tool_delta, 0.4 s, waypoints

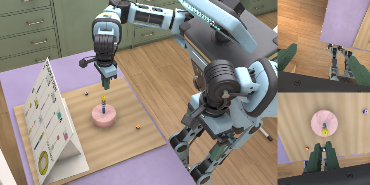R -83 883 904, 1 100 -1, -51 1 86, 11. L 205 653 484, 0 100 0, -44 0 90, 110. Base. Camera 1109, 4 71 70, 100 -6 0

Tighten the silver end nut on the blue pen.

R510504500499501499489 L500500499 B500500500
